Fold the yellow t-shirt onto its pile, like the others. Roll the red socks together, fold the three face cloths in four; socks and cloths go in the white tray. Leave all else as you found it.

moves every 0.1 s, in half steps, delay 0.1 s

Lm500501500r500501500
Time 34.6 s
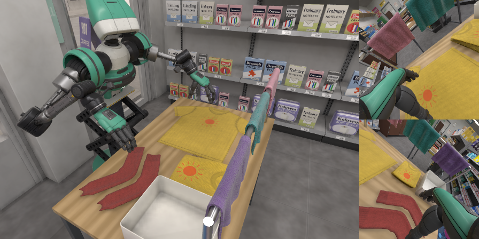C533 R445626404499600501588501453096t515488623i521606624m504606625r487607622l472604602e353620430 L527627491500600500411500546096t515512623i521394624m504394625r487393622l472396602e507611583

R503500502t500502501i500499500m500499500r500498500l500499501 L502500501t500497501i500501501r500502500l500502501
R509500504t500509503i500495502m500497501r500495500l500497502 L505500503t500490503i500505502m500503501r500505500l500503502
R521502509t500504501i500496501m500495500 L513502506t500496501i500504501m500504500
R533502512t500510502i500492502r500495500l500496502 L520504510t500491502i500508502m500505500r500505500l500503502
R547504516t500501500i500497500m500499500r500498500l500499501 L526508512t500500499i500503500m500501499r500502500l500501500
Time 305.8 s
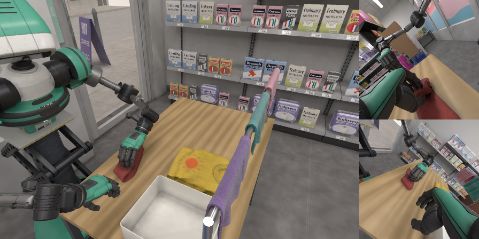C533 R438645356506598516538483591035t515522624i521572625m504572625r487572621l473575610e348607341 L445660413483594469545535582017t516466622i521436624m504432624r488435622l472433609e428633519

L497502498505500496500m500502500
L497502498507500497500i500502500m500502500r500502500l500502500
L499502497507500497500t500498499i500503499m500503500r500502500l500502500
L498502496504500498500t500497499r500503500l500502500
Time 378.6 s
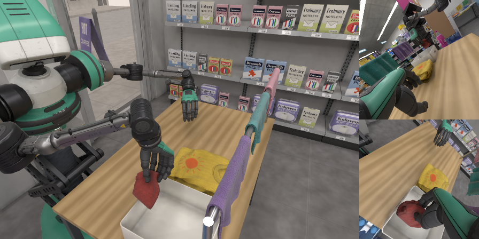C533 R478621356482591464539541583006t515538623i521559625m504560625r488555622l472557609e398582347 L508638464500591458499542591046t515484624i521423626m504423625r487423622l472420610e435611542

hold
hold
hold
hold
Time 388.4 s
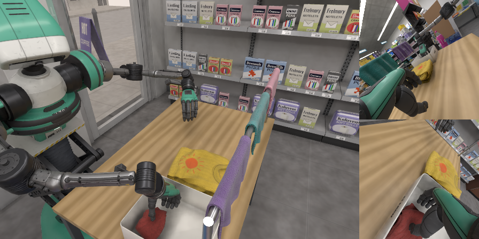C533 R482658355489597479546523586054t516511624i521580625m504580625r487581622l473583609e396602346 L507638464500591458499542591046t515484624i521423626m504423625r487423622l472420610e436611542

R500464500t499501500i500501500m500501500r500501500l500501500
R499464502e500478496
R499464502
R498462499500502500500l500499500
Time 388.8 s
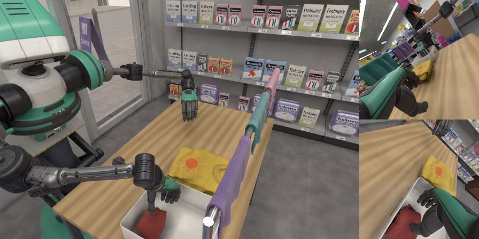C533 R482650355489597479546523586053t515513625i521581625m504581625r487581622l473584609e396599345 L507638464500591458499542591046t515484624i521423626m504423625r487423622l472420610e436611542

R498462499503502499500t500501500i500499500r500499500
R499456497507504497500m500499500
R498454496508506495500m500499500
R496452495510506495500
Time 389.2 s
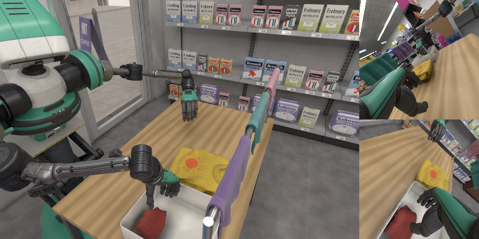C533 R482642355490598482548520585052t515513624i521580625m504581625r487581622l473583609e395596344 L507638464500591458499542591046t515484624i521423626m504423625r487423622l472420610e435611542

R496450495510506495500
R496456495510506495500
R498462496508506495500r500499500l500499500
R497472498507506497500t500505500i500498500m500499500
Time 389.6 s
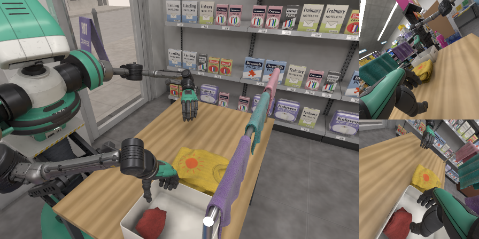C533 R481633355493599489552513584052t515513624i521580625m504580625r487581622l473583609e393594341 L507638464500591458499542591046t515484624i521423626m504423625r487423622l472420610e435611542

R498480499504504498500t500501500i500500501m500500501
R498492499i500499500m500499500
hold
hold
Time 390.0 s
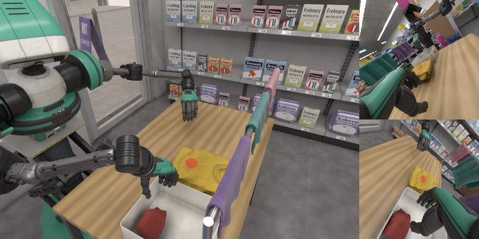C533 R481630354494600492554510583049t515515624i521579625m504579625r487580622l473582609e392593339 L507638464500591458499542591046t515484624i521423626m504423625r487423622l472420610e435611542

Ri500501500
Ri500501500
R500498500501500498500 L500498500
R500496500501502498500 L500496496
R499492497504504498500 L501492491497498501500
R499490494505506496500 L501488487496496500500
R499486490508508495500i500499500 L505484482494492498500
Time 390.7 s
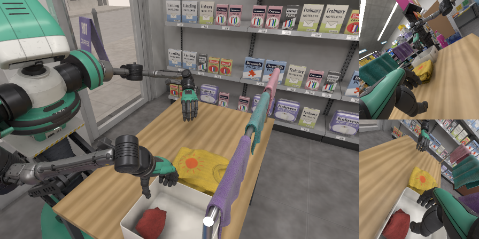C533 R481629354495600493555509583049t515515624i521580625m504579625r487580622l473582609e391594339 L507637463500590457499543590046t515484624i521423626m504423625r487423622l472420610e436611542

R499482490509510494500 L506478475493492500500
R499478490510514492500t500501500m500499500r500499500l500499500e480498480 L508476472493490500500
R500476488511516490500 L509474468491490499500
R501474487514516490500 L509470463489488498500
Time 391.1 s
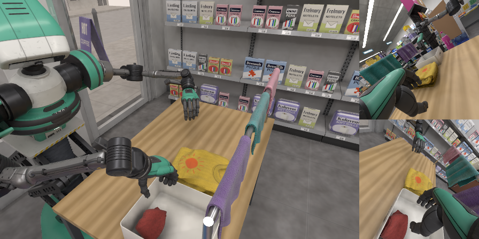C533 R481626353499600499561501579049t515515624i521579625m504579625r488580622l473582609e388594336 L509633459503588453494547588046t515484624i521423626m504423625r487423622l472420610e436612541

R500472486515516488500 L510466459488488497500
R501470484514518485500i500499500 L511466457487486499500
R501470484514520485500 L510464454487486499500
R501470484515522484500r500499500l500499500 L511464453488484497500
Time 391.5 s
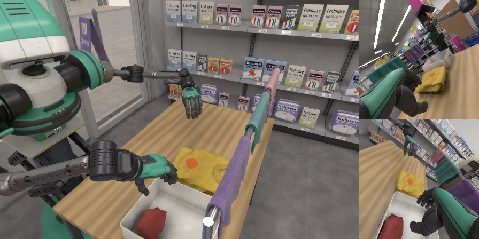C533 R482621350508599508570489571048t515515625i521579625m504578625r488579622l473581609e383595332 L511627451508584447487554583046t515484624i521423626m504423625r487423622l472420610e437613540

R499468483515522484500 L513462451488484497500
R499468483514522483500 L511464450486484496500
R502468482514522483500 L512462448486486496500
R503470485512522482500t500503500i500499500m500499500 L512462448486486496500e514500485
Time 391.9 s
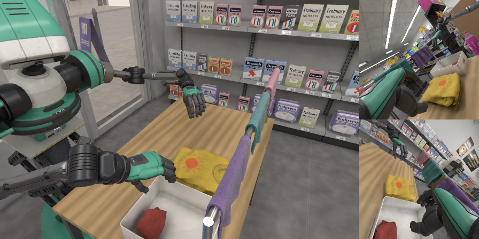C533 R483614347521597516578474557047t515515624i521578625m504578625r488578622l473580609e376598328 L514619441515579441480561576046t515484624i521423626m504423625r487423622l472420610e439615537

R503470485512520482500t500508499i500496500m500498500 L512462448486484496500
R503472485510520480500t500501500i500499500m500499500 L511466450487484494500
R503474485510520480500 L509468449489486495500
R504474486509520482500r500499500l500499500e468502487 L511470450489486495500
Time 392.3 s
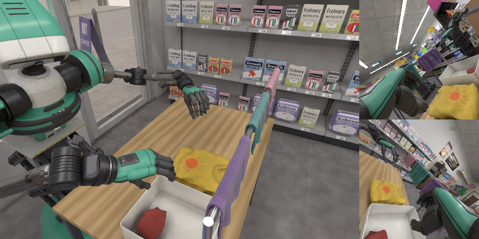C533 R484608344536591519581460543041t515520624i521575625m504577625r488578622l473580609e369600325 L516612430524573436474568568046t515484624i521423626m504423625r487423622l472420610e442615534

R504478486509518482500 L510472452490486493500
R506480487506518483500 L509474453490488493500
R508480488506516483500 L509474453490488493500
R510480488505518482500 L508474451489488495500
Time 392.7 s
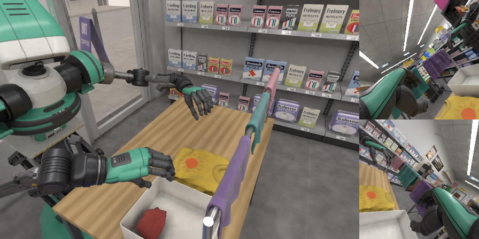C533 R486603341550585518580447529044t515517624i521577625m504577625r488577622l473579609e363601322 L519606420532567433471574561046t515484624i521423626m504423625r487423622l472420610e446615529

R513482484505520482500 L509474446490488493500
R513482484505520482500 L509474442490486493500
R515482484506520480500 L510474440490486493500
R519482481504520479500 L511474438490486493500
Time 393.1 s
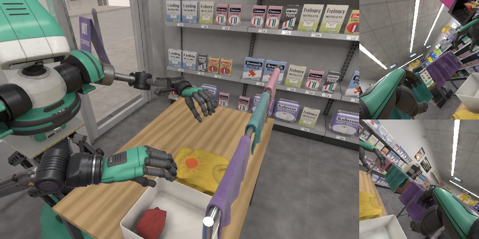C533 R488599338562577514576437517044t515517624i521577625m504577625r488577622l473579609e360601322 L521601409540561432469579553046t515484624i521423626m504423625r487423622l472420610e450617521

R521482482502520478500 L511474435490484493500
R522482484501520479500 L509476434491484492500
R522482484500520478500 L509478434491484492500
R522482484500520478500 L511476435491486492500
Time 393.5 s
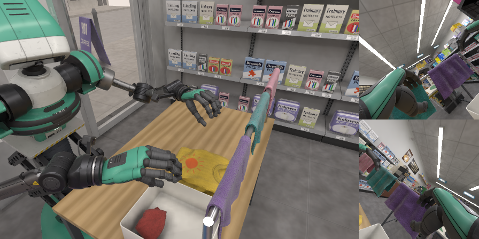C533 R493595334574567506567426505044t515517624i521577625m504577625r488577622l473579609e360604322 L523595396549555432467584544046t515484624i521423626m504423625r487423622l472420610e452627503

R522482484500520478500 L510476437491486492500
R524484482500520478500 L508476439491486492500
R524486482499520480500 L506478439491486492500
R521486482498518482500 L506480442493488493500
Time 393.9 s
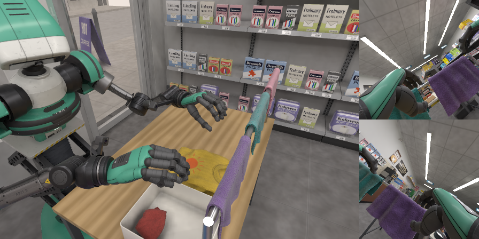C533 R498591330583555495555417497045t515517624i521577625m504577625r488577622l473579609e366614327 L525590383558548434468588536046t515484624i521423626m504423625r487423622l472420610e449633484

R520486484496518483500 L507480445494490491500
R519488486496516483500 L507482452495490492500
R519490489497514486500 L505484458494490494500
R516492489498512489500 L504486464496492495500
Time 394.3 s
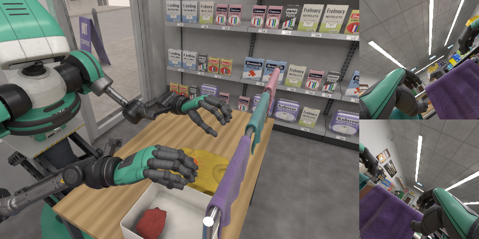C533 R503588326588545484544411492045t515517624i521577625m504577625r488577622l473579609e373623335 L527586371565542437470591529046t515484624i521423626m504423625r487423622l472420610e446633468

R513490491497510491500 L503490469496494495500
R509494494498508492500 L502492475498494496500
L501494484
R503498499499502497500 L498494492498498499500e500494493
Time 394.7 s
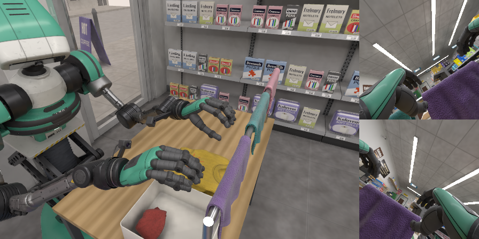C533 R506587324589539477537408491045t515517624i521577625m504577625r488577622l473579609e378628342 L528584365569538439471592525046t515484624i521423626m504423625r487423622l472420610e442632458

L499498497
hold
hold
hold
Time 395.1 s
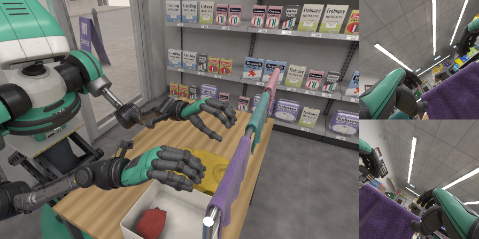C533 R506586324590538476536407490045t515517624i521577625m504577625r488577622l473579609e379628343 L528584364570538439472593525046t515484624i521423626m504423625r487423622l472420610e442631457

hold
hold
hold
R499498502
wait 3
R501500498 L501500498t500499500
R504500498m500499500 L504500498i500501500l500501500
R508502498 L506502494m500501500
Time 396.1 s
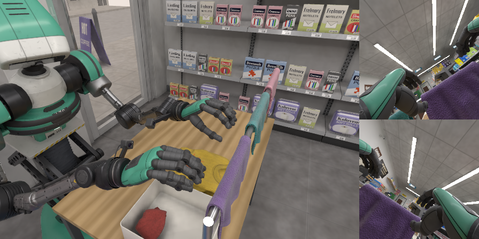C533 R506586324590538476536407490045t515517624i521577625m504577625r488577622l473579609e379628343 L528584363570538439472593525045t515483624i521423626m504423625r487423622l472421610e442631457

R511504498t500501500m500500501r500499500l500499500 L508506491r500501500
R515506495i500499500m500499500 L510508488e507490497
R518508495i501500500 L511508486i500501500e509486497
R520508494i500499500 L514508485t500499500e509484494
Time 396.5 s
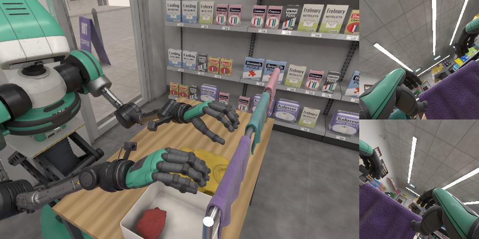C533 R509587323590537476536407490043t515518624i521576625m504576626r488577622l473579609e380627344 L530585361570538439472593525044t515483624i521424626m504424625r487423622l472421610e442630455

R520508494t500501500r500499500 L514510483t500499500r500501500l500501500e505484489
R522508492 L515510481m500501500e504484486
R522510492l499499500 L515508481e503484485
R520510494i500499500 L514508483t500499500e503484485
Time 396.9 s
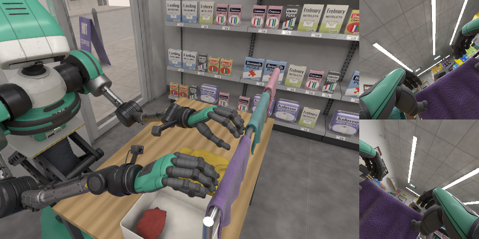C533 R513589321590538476536407491042t515518625i521576625m504575625r488576622l473579609e383625345 L533587358570538439472593525043t515482624i521425626m504424625r487424622l472422610e443626454

R518506495i501500500 L513508484t500499500i500501500e501484487
R515504495i500499500m500499500 L510508488
R512506496t500501500m500499500r500499500l500499500 L509506489r500501500l500501500
R509504497t500506499i500497500r500494500l500494500 L505502492t500499500m500501500
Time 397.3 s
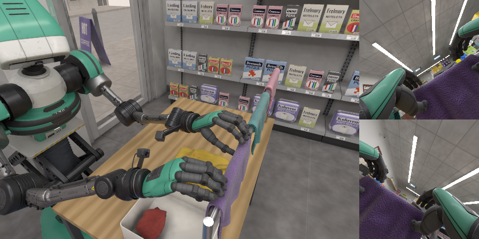C533 R517591320590538476536407491041t515518625i521575625m504575625r488576622l472578609e386623347 L536589355570538439472593525041t515481624i521426626m504425625r487424622l472422610e444623451

R507502497t500501500i500499500r500499500l500499500 L503502495
hold
Ri500501500 L500500500
hold
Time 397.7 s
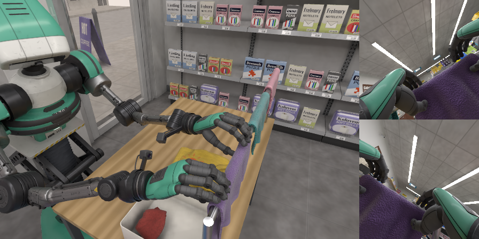C533 R518592320590537476536407491039t515520624i521574625m504575625r488574622l472576609e388622347 L537589354570538439472593525040t515481624i521426626m504426625r487425622l472423610e443622449

Rl500501500
hold
hold
hold
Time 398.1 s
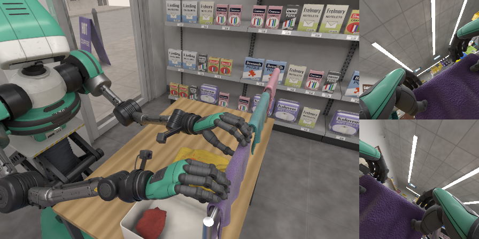C533 R518592320590537476536407491039t515520624i521574625m504575625r488575622l472577609e388623347 L537590354570538439472593525040t515481624i521426626m504426625r487425622l472423610e443622449

hold
hold
hold
hold
